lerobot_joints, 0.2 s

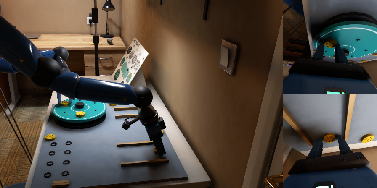R joints 4 38 43 2 -61 -5, 713 -250 812, 34 1 -94, -1 100 0, 51. L joints -2 -17 120 30 -96 -75, 345 94 859, 8 -50 -86, 99 14 1, 36. Torso joints 709. Base. Camera 473 -1076 1388, 18 90 -39, 98 -18 4
{"right_j1.pos": 3.8, "right_j2.pos": 37.7, "right_j3.pos": 43.0, "right_j4.pos": 2.1, "right_j5.pos": -60.8, "right_j6.pos": -5.3, "right_grip.pos": 54, "left_j1.pos": -2.4, "left_j2.pos": -16.7, "left_j3.pos": 120.0, "left_j4.pos": 29.7, "left_j5.pos": -96.1, "left_j6.pos": -74.6, "left_grip.pos": 38, "t1.pos": 708.9, "forward.pos": 0.0, "left.pos": 0.0, "turn_left.pos": 0.0}

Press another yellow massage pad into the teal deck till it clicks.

{"right_j1.pos": 3.8, "right_j2.pos": 38.9, "right_j3.pos": 40.5, "right_j4.pos": 2.1, "right_j5.pos": -59.6, "right_j6.pos": -5.3, "right_grip.pos": 54, "left_j1.pos": -2.9, "left_j2.pos": -16.4, "left_j3.pos": 117.3, "left_j4.pos": 29.4, "left_j5.pos": -94.2, "left_j6.pos": -75.1, "left_grip.pos": 28, "t1.pos": 707.8, "forward.pos": 0.0, "left.pos": -0.1, "turn_left.pos": 0.0}
